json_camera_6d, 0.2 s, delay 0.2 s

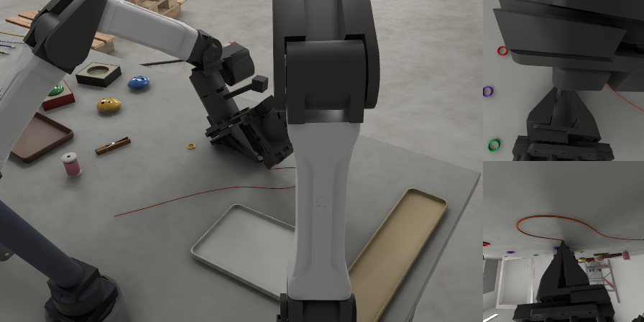R 51 7 907, -42 34 84, -67 51 -54, 0. L 33 -11 922, 47 88 7, -76 44 -47, 17. Camera 576, -5 -79 -61
{"right": {"position": [0.051, 0.007, 0.907], "rotation": [0.615, 0.788, -0.012, -0.670, 0.514, -0.536], "gripper": 0.000}, "left": {"position": [0.033, -0.011, 0.922], "rotation": [0.447, -0.164, -0.880, -0.763, 0.444, -0.470], "gripper": 0.017}}

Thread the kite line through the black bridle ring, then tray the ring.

{"right": {"position": [0.051, 0.007, 0.907], "rotation": [0.616, 0.788, -0.010, -0.668, 0.515, -0.537], "gripper": 0.000}, "left": {"position": [0.033, -0.009, 0.923], "rotation": [0.465, -0.137, -0.875, -0.764, 0.437, -0.474], "gripper": 0.015}}
